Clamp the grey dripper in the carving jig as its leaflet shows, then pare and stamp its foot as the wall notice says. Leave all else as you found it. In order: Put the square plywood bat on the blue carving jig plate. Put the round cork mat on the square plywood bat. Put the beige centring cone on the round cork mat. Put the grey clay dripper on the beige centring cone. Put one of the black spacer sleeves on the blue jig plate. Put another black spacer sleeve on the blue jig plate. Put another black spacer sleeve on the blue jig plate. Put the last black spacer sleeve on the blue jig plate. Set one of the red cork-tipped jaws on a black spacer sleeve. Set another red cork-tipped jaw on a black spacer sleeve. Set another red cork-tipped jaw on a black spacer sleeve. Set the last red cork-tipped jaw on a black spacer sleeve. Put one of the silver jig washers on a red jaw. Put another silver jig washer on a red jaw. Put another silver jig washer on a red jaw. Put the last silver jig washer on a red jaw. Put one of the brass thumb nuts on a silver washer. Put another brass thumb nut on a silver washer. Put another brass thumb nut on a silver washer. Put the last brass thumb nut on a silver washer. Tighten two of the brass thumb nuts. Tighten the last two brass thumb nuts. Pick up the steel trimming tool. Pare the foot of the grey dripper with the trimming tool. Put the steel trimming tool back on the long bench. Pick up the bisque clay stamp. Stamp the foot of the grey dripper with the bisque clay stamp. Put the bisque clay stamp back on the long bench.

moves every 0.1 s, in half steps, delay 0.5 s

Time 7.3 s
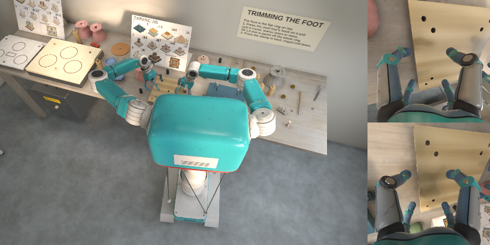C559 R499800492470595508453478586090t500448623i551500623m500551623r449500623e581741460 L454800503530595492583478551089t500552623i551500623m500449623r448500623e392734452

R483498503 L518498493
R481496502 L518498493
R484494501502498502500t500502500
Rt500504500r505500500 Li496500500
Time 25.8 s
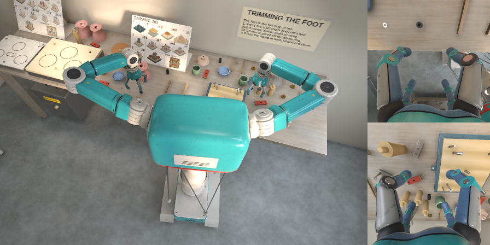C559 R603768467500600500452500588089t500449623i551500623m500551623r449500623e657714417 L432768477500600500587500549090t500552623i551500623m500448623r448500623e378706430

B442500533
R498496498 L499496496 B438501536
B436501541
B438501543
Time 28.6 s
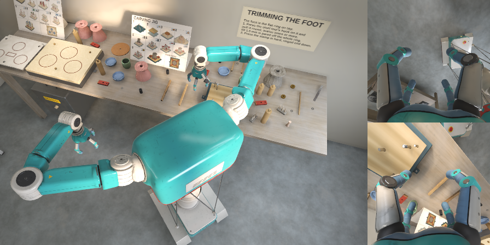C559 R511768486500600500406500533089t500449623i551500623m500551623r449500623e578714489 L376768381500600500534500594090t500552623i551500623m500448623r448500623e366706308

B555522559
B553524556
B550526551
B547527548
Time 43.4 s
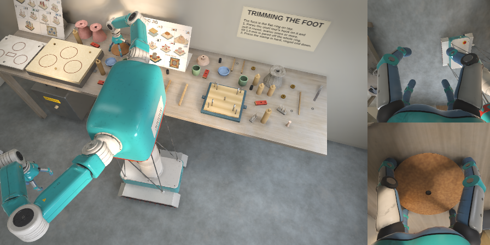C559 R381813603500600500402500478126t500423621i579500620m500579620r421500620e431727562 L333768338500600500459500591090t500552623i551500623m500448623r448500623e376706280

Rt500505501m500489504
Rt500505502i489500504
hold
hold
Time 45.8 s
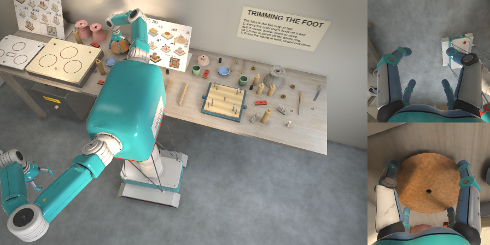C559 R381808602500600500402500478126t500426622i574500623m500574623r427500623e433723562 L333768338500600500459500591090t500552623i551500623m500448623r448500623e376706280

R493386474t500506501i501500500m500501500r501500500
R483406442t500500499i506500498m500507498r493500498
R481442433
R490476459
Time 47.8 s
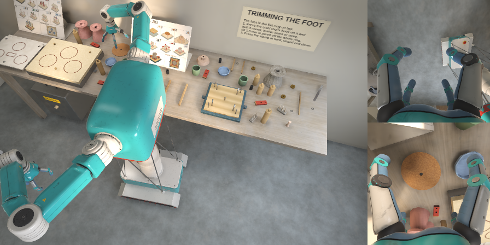C559 R379787595500600500402500478126t500414614i586500615m500586614r414500614e440712562 L333768338500600500459500591090t500552623i551500623m500448623r448500623e376706280

R505526507
hold
R502498500
hold
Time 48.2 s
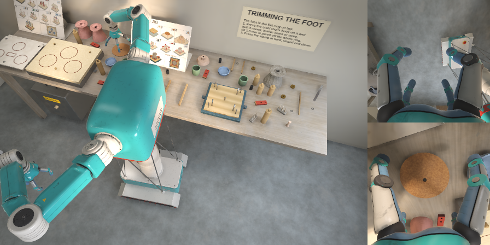C559 R382801599500600500402500478126t500413614i587500614m500587614r413500614e437719563 L333768338500600500459500591090t500552623i551500623m500448623r448500623e376706280

hold
R500510502
R500526502
R500534502
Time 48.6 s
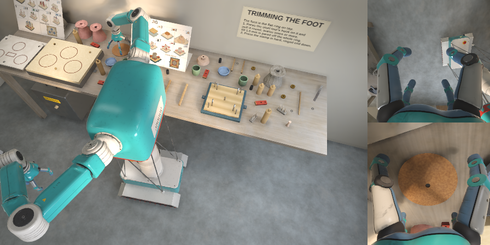C559 R382806600500600500402500478126t500413614i587500614m500587614r413500614e436722563 L333768338500600500459500591090t500552623i551500623m500448623r448500623e376706280

R502532502
R502520500
R502506500
hold
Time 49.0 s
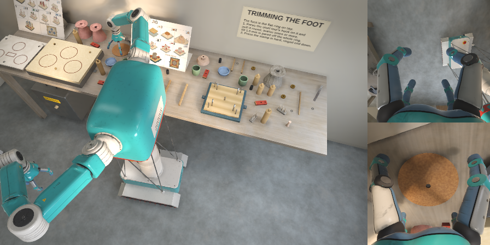C559 R382809600500600500402500478126t500413614i587500614m500587614r413500614e435724563 L333768338500600500459500591090t500552623i551500623m500448623r448500623e376706280

hold
Rt500507505i493500505m500495504r506500505
Rt500513508i487500508m500489507r512500508
Rt500514508i487500508m500488508r513500508
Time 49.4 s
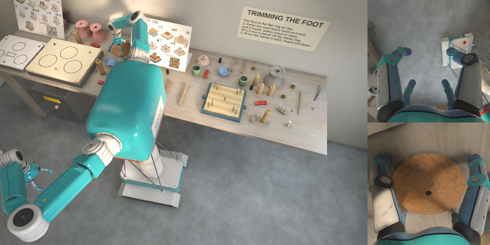C559 R382814601500600500402500478126t500413614i587500614m500587614r413500614e434727563 L333768338500600500459500591090t500552623i551500623m500448623r448500623e376706280

Rt500512505i487500505m500488506r514500506
Ri493500503m500490504r508500503
Ri495500502m500495502r506500502
Rt500497498i498500501m500498501r502500501
Rt500501500i492500503m500492503r508500503
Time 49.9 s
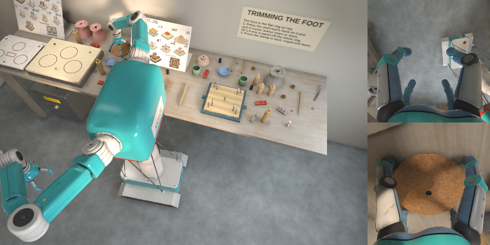C559 R382814601500600500402500478126t500422620i579500620m500579619r421500620e434727563 L333768338500600500459500591090t500552623i551500623m500448623r448500623e376706280

Rt500502501i489500504m500489504r511500504
Rt500505503i485500505m500485505r514500504
Rt500507504r514500504
Rm500487504
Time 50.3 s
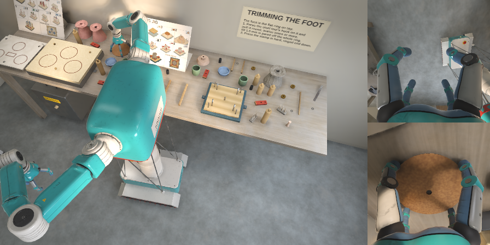C559 R382813601500600500402500478126t500427622i575500622m500575621r426500622e434726563 L333768338500600500459500591090t500552623i551500623m500448623r448500623e376706280

hold
Rt500506502i487500504m500488504
R502500500i488500504m500489504r512500504
R502494500t500505502
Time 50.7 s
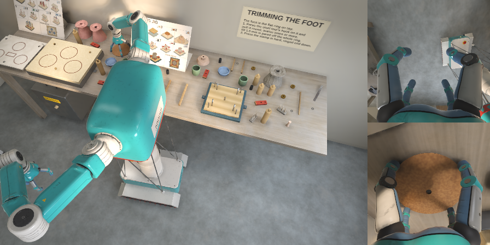C559 R382813601500600500402500478126t500426622i574500622m500573622r427500622e434726563 L333768338500600500459500591090t500552623i551500623m500448623r448500623e376706280

R502486500i489500504
R501474496m500490503
R497460485r510500503
R490456467t500503501i494500501m500494501r505500501
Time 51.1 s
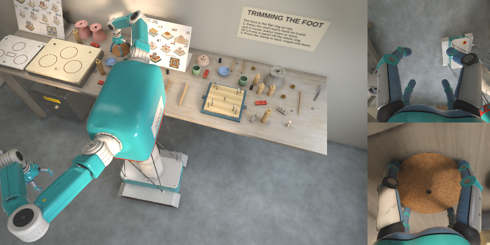C559 R382813601500600500402500478126t500426623i573500622m500573622r427500622e434726563 L333768338500600500459500591090t500552623i551500623m500448623r448500623e376706280

R479462441
R468474414t500499499i507500498m500506498r493500498
R465486401t500501500i502500499m500501499r499500499e494480499
R465496401t500498499i506500498m500506498r493500498
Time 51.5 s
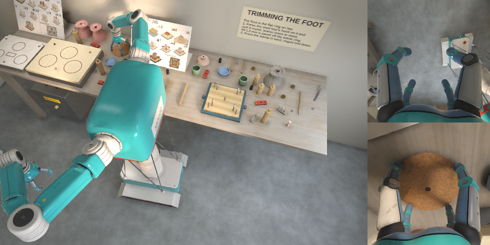C559 R382809600500600500402500478121t500430624i565500625m500565625r436500626e435725563 L333768338500600500459500591090t500552623i551500623m500448623r448500623e376706280

R467502410t500499499i503500498m500504498r495500498
R478502436i504500498r495500498
R491500474
hold
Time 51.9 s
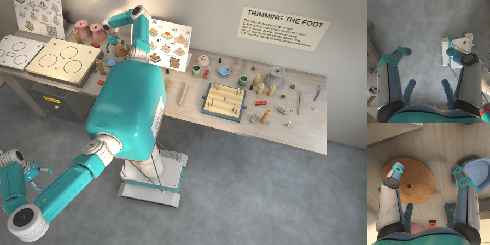C559 R377803586500600500402500478119t500432625i565500625m500564625r436500626e438718563 L333768338500600500459500591090t500552623i551500623m500448623r448500623e376706280

hold
R504490509t500493498i507500498m500507498r493500498
R510484522t500485493i515500493m500516493r485500493
R516484540t500484491i517500491m500517491r483500491
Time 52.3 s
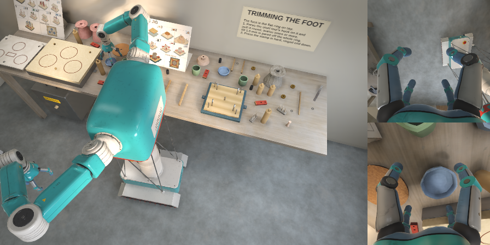C559 R371803570501600501402501478124t500431624i569500623m500568623r431500623e435718562 L333768338500600500459500591090t500552623i551500623m500448623r448500623e376706280

R522490553t500488493i512500493m500512493
R525496566t500494496
R529498571t500498498
R529500571
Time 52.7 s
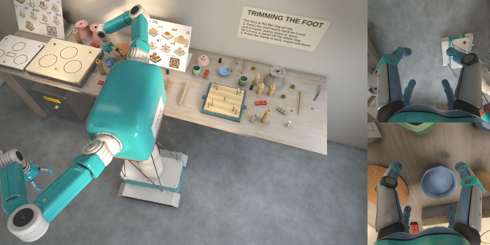C559 R372802572500600500402501478126t500424622i574500621m500574621r426500622e436717562 L333768338500600500459500591090t500552623i551500623m500448623r448500623e376706280

R527502571t500501500
R524506564
R522510553
R514516533
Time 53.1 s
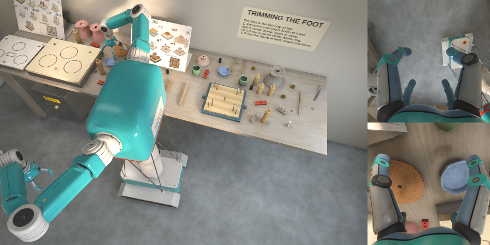C559 R377801585500600500402500478126t500413614i586500615m500586615r414500614e438716562 L333768338500600500459500591090t500552623i551500623m500448623r448500623e376706280

R507522516
R503516505
hold
hold
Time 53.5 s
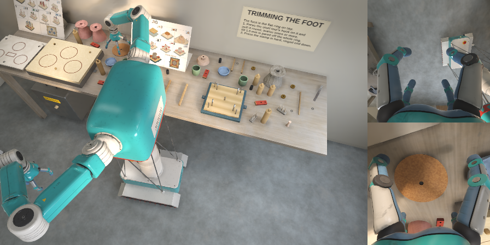C559 R381802598500600500402500478126t500413614i586500615m500586615r413500614e438718563 L333768338500600500459500591090t500552623i551500623m500448623r448500623e376706280

hold
R498514500
R498532498
R500536498
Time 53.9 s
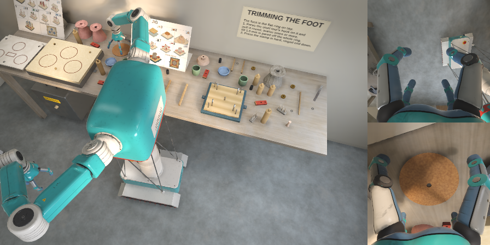C559 R383806601500600500402500478126t500413614i586500615m500586615r413500614e436722563 L333768338500600500459500591090t500552623i551500623m500448623r448500623e376706280

R502528500
R500516500
hold
hold
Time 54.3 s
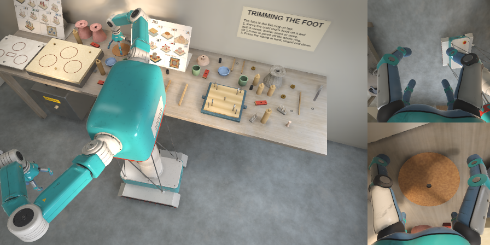C559 R382808601500600500402500478126t500413614i586500615m500586615r413500614e436723563 L333768338500600500459500591090t500552623i551500623m500448623r448500623e376706280

hold
Rt500508505i492500505m500492505r508500505
Rt500511508i489500508m500489508r512500508
Rt500511507i489500507m500489507
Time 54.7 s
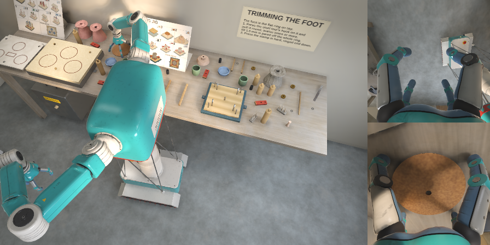C559 R382814601500600500402500478126t500413614i586500615m500586615r413500614e434727563 L333768338500600500459500591090t500552623i551500623m500448623r448500623e376706280

Rt500510505i488500505m500489505r511500506
R502500498t500509503i492500503m500492503r505500503
Rr505500502
Rt500499499m500502499r504500501
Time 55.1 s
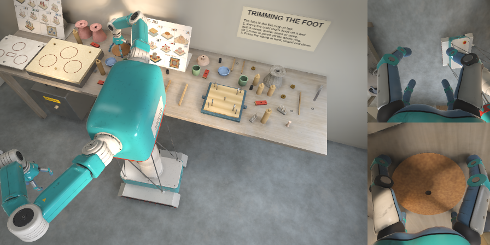C559 R382814601500600500402500478126t500417616i584500616m500584616r416500616e434727563 L333768338500600500459500591090t500552623i551500623m500448623r448500623e376706280

Rt500495497r505500501
Rt500499500i493500503m500492503r503500501
Rt500504502i486500505m500486505r509500504
Rt500507503i484500505m500484505r511500504
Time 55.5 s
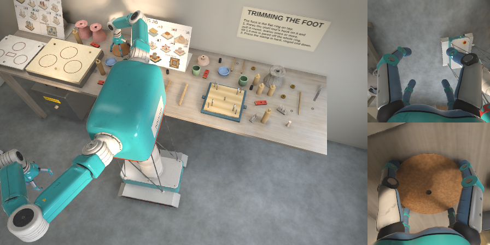C559 R382813601500600500402500478126t500426622i574500622m500575622r425500622e434727563 L333768338500600500459500591090t500552623i551500623m500448623r448500623e376706280

hold
Ri486500504
hold
hold
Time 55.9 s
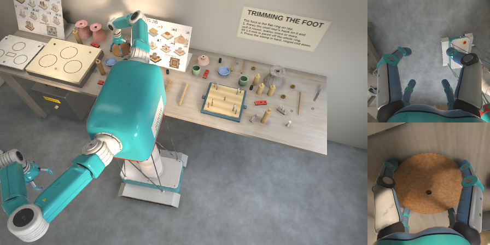C559 R382813601500600500402500478126t500424620i574500622m500574622r426500622e434727563 L333768338500600500459500591090t500552623i551500623m500448623r448500623e376706280

hold
R502502500
hold
hold
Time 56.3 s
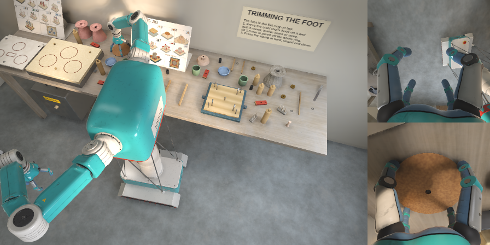C559 R382813601500600500402500478126t500426621i573500622m500572623r426500622e434726563 L333768338500600500459500591090t500552623i551500623m500448623r448500623e376706280

hold
hold
hold
hold
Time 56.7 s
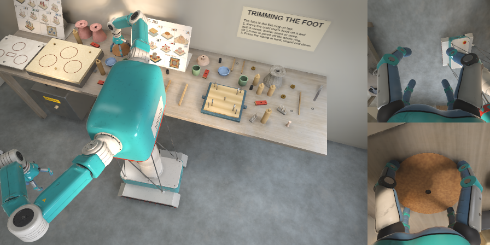C559 R382813601500600500402500478126t500426621i573500622m500572623r426500622e434726563 L333768338500600500459500591090t500552623i551500623m500448623r448500623e376706280

hold
Rt500503501i488500503m500489503r508500503
Rt500502501i489500503m500490503r507500503
Ri490500503m500491503r506500502
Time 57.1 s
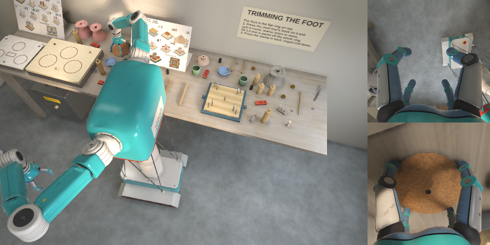C559 R382813601500600500402500478126t500426621i573500622m500572623r426500622e434726563 L333768338500600500459500591090t500552623i551500623m500448623r448500623e376706280

Rt500502501i491500503m500492503r506500502
Rt500502501i492500503m500493503r505500502
hold
Rt500501501
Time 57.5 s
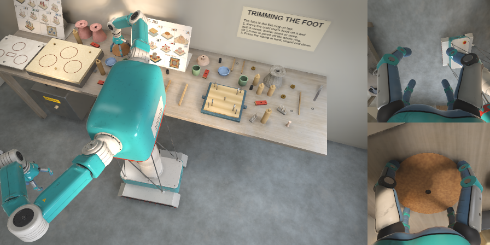C559 R382813601500600500402500478126t500425621i573500622m500572622r426500622e434726563 L333768338500600500459500591090t500552623i551500623m500448623r448500623e376706280

Ri492500503
Rm499494502
hold
R502502500498500500500m499494502
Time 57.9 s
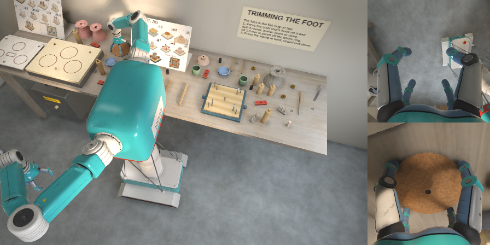C559 R382813601500600500402500478126t500425621i573500622m500573623r426500622e434726563 L333768338500600500459500591090t500552623i551500623m500448623r448500623e376706280

Ri493500502m499494502
R502500500m499494502
Rm499494502r505500502
R502498500
R502496500
R502494500
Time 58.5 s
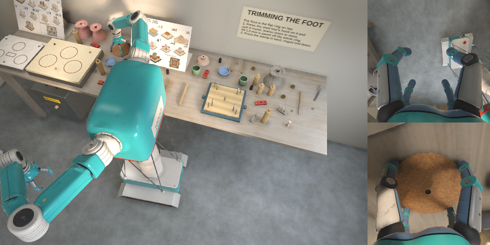C559 R382813601500600499402500478126t500425622i573500622m500572623r426500622e434727563 L333768338500600500459500591090t500552623i551500623m500448623r448500623e376706280

R500492498m499494502
R500488498m499494502
Rm499495501r505499502
Ri495499502m499495501
Rt500504501i495500501m500495501r505500502
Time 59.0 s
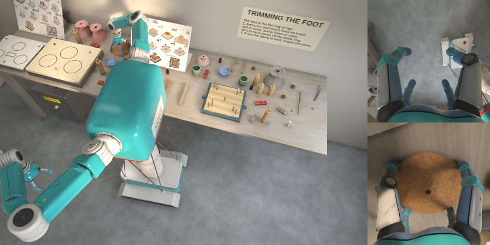C559 R382813601500600499402500478126t500425622i573500622m500572623r426500622e434726563 L333768338500600500459500591090t500552623i551500623m500448623r448500623e376706280

Rt500504502
Rr505500502
Rt500502501r504500501
Rt500501500i501500500m500500499r502500500
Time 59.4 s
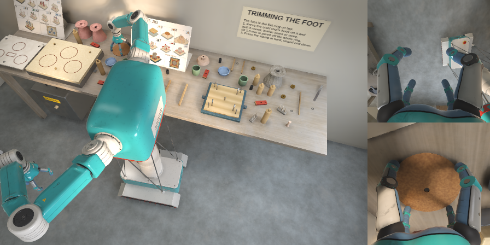C559 R382811601500600499402500478126t500426622i567500624m500567624r429500623e435725563 L333768338500600500459500591090t500552623i551500623m500448623r448500623e376706280

Rt500495497i508500497m500507497r495500497
Rt500490494i516500494m500515494r488500494
Rt500488494i517500493m500517493r486500493
Rr488500494
Rr494500497
hold
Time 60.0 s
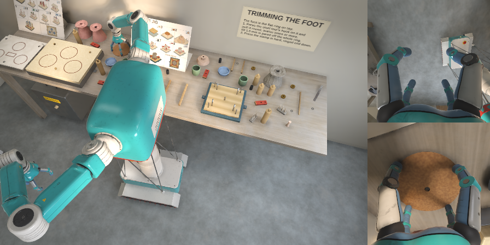C559 R382811601500600499402500478122t500429624i565500624m500565624r432500624e435725563 L333768338500600500459500591090t500552623i551500623m500448623r448500623e376706280

Rm500501500
hold
hold
hold
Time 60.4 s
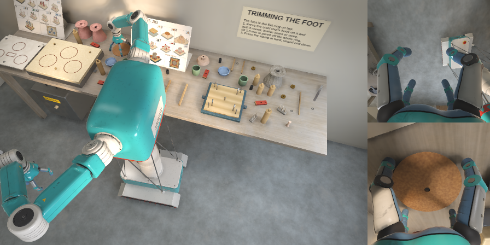C559 R382812601500600499402500478126t500417618i581500618m500581618r418500618e435726563 L333768338500600500459500591090t500552623i551500623m500448623r448500623e376706280

hold
R502502500
R504506503
R504508503
R504506501
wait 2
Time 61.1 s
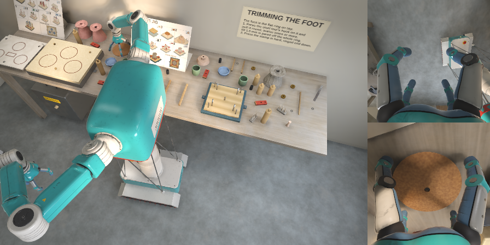C559 R382812601500600499402500478126t500417617i583500617m500583617r417500617e435726563 L333768338500600500459500591090t500552623i551500623m500448623r448500623e376706280

hold
Rt500511506i492500505m500491505r509500505
Rt500514506i488500506m500487506r512500506
Ri488500505r512500505
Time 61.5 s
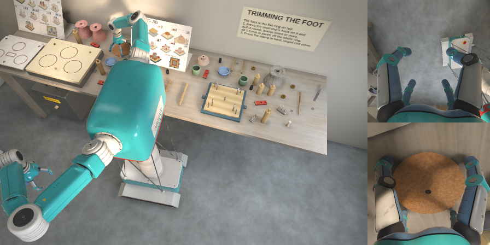C559 R383813601500600499402500478126t500417617i583500617m500583617r417500617e435727563 L333768338500600500459500591090t500552623i551500623m500448623r448500623e376706280

R500498500t500501500i498500501m500497501r502500501
hold
hold
Rt500503502i496500502m500496502r504500502
hold
